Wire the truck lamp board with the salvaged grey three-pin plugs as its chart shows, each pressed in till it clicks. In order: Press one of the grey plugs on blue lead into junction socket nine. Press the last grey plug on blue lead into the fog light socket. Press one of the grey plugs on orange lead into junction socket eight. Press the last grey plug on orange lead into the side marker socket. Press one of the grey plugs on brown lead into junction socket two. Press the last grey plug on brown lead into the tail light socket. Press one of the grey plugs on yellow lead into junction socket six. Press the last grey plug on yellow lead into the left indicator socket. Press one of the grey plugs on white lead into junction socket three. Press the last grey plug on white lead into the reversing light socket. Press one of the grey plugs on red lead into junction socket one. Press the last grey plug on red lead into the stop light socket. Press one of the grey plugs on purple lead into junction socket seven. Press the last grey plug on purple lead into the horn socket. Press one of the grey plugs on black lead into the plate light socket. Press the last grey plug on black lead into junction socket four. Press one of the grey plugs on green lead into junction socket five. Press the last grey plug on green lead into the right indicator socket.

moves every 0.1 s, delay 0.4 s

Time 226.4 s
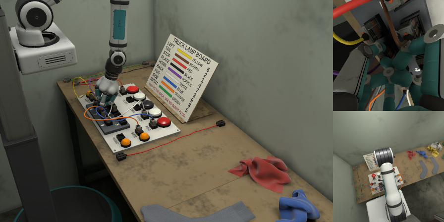C533 R427711586465593490554512417015t500478651i524491607m496495632r493516643l520506593e450551593

R500497498
hold
hold
Rt500500499r500501500
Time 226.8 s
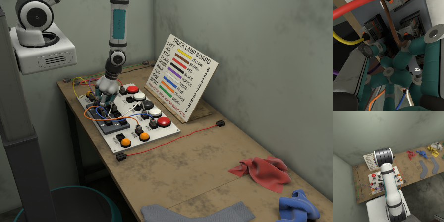C533 R427711586465593491554512417015t500478651i524491607m496494633r493516643l520506593e450551593

Rt500501500
Rt500501500r499500500
Rm499500500r499500500
hold
Rt500501499
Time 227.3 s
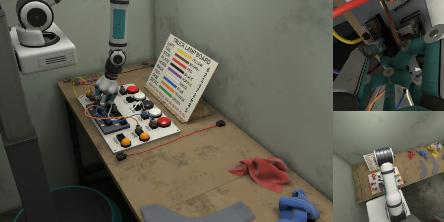C533 R427711586466593491554512417016t500477652i525491608m496494633r493517643l520506593e450550592

hold
hold
hold
R501489499501499500500
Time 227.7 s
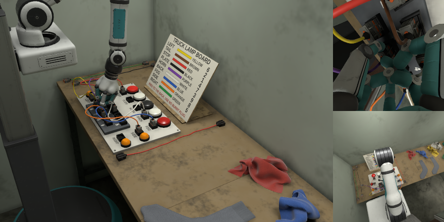C533 R427710586465593491554512417017t500476652i525491608m496494634r493518643l520506593e450550592

R503477500
R507464501
R511455502r499500500
R514450502500501501500r498501501
R510466501
Rr498501501
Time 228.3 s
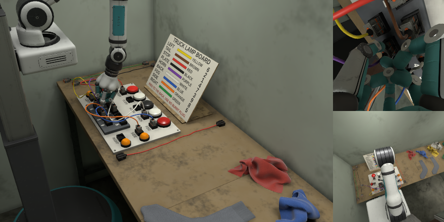C533 R428704587466593491555513417017t500477651i525490608m496494633r493517643l520506593e444541589

Rr499500501
R500500499500500500500r499499500
R502491500r499499500
R507478501r499499500
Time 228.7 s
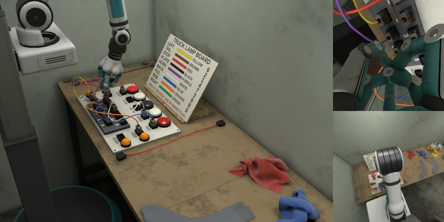C533 R433687588465594492554513417017t500477651i525490608m496494633r491518644l520506593e434529584

R512464503
R517454506500499501500r499499500
R522453513500494499500
R525460524501487493500
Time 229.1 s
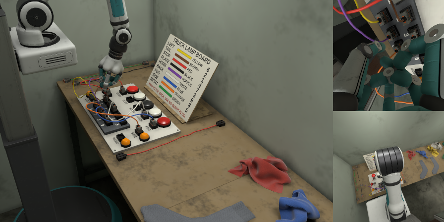C533 R434686588465593492554513417018t500477651i525490608m496494633r490517645l520506593e433528583

R524474532504481487500
R519491535507477481500
R516505538510475478500
R514514543512474479500
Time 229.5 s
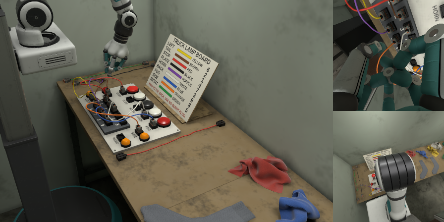C533 R441668591467594491557513419018t500477651i525490608m496494633r489517645l520506593e420518578

R511521547513473481500
R505527549514472483500
R497530548515472485500
R489531546516474488500
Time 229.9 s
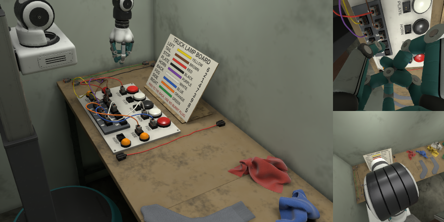C533 R451663607495600493582500443018t500477651i525490608m496494633r488516645l520506593e409515580

R483532544517476491500
R478534542518476494500
R474534538520477496500
R468533534521479499500
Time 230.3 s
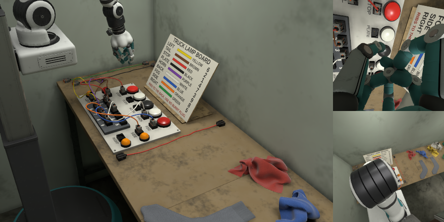C533 R454674629519597516597485480018t500477651i525490608m496494633r488516645l520506593e413520591

R460532527522481502500
R453531519522483504500
R452530512521486505500
R456530510519488506500
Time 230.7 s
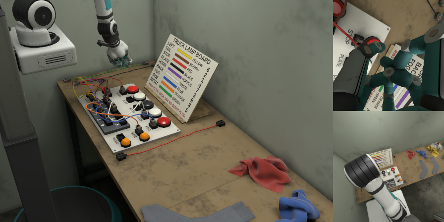C533 R446688650517587546596476510018t500477651i525490608m496494633r488516645l520506593e423533607

R466530510514491505500
R480527509508496503500
R491520507
hold
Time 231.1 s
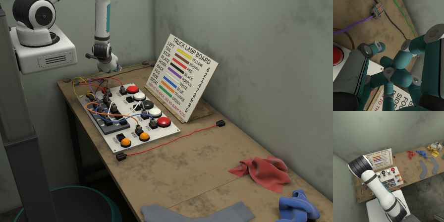C533 R427701661499569573593474526018t500477651i525490608m496494633r488516645l520506593e432557621

hold
R501500498500500500500
R500500499
Rt500499500r499501501
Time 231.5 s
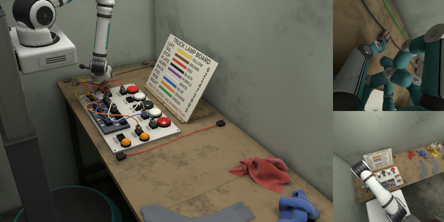C533 R417712666490558581592474530018t500477651i525490608m496494633r488516645l520506593e434575629

hold
hold
Rt500499500r499501501
Rt500499500r499501501
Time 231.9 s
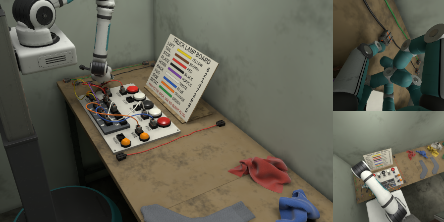C533 R417713666490558581592475530018t500477651i525490608m496494633r488516645l520506593e434576629

Rt500499500r499501501
Rt500499500
Rt500499500
Rt500499500
Rt500499500
Rt500499500
Rt500499500
Rt500499500
Rt500499500
Rt500499500
Rt500499500
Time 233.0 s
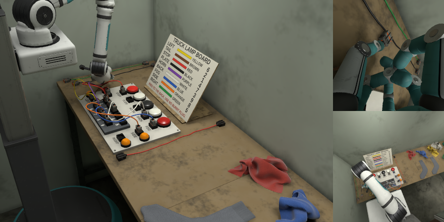C533 R417713666490558580592475530022t500473651i525490608m496494633r487518646l520506593e434576629

Rt500499500
Rt500499500
Rt500499500
Rt500499500
Rt500499500
Rt500499500
Rt500499500
Rt500499500
Rt500499500
Rt500499500
R499500501500499500500t500493497r499502500
R498501508498499500500
R497503515496499499500t500497496
R495504519495499499500
R495505518495498499500
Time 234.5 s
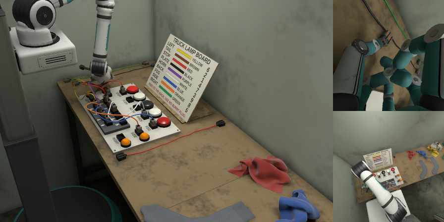C533 R417713666490559580592475530024t500469651i525490608m496494633r487518646l520506593e434576629

R496507516496498500500
R498510513497499500500
R499512506
R499511500
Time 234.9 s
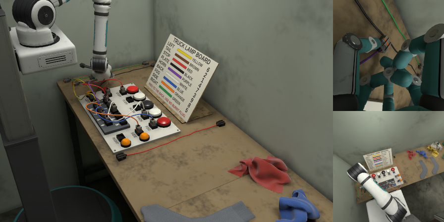C533 R415715674488564576591476534028t500465647i525490608m496494633r486520646l520506593e427574633

R499506499
hold
hold
hold
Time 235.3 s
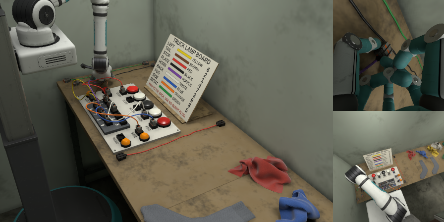C533 R414720678488566574590477536028t500465647i525490608m496494633r486520646l520506593e424576635

hold
R499499498500502500500
R497500497503510501500
R494501496505518501500
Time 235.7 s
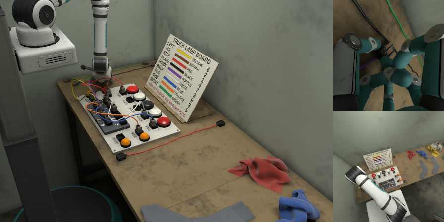C533 R414721678488566574590477536028t500465647i525490608m496494633r486520646l520506593e424578636

R495501496504514500500
hold
hold
hold
